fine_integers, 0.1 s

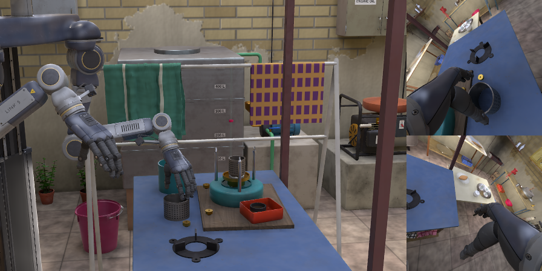R 463 -204 331, 0 0 -100, 100 0 0, 96, tips 15 -12 123, 21 106 124, 4 106 125, -13 107 122, -28 104 102. L 378 279 93, 1 0 -100, -87 50 -1, 96, tips 15 14 123, 21 -106 124, 3 -107 125, -12 -108 121, -28 -105 102. Base. Camera 1268 -1162 735, -46 85 -26, 88 48 -1
46261,-20438,33118,-22200,-22200,15,9600,1494,-1202,12307,2112,10563,12425,394,10632,12533,-1255,10667,12163,-2815,10435,10223,37822,27948,9267,-15713,27156,-65,9600,1505,1357,12254,2091,-10642,12394,349,-10745,12456,-1241,-10784,12108,-2809,-10529,10165,0,0,0

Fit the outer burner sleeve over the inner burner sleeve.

46267,-20442,33118,-22208,-22207,8,9600,1492,-1200,12307,2112,10562,12425,393,10631,12533,-1256,10666,12164,-2816,10434,10224,37930,28116,9230,-15712,27153,-60,9588,1508,1360,12272,2086,-10661,12387,353,-10765,12453,-1232,-10744,12102,-2813,-10556,10175,0,0,-1
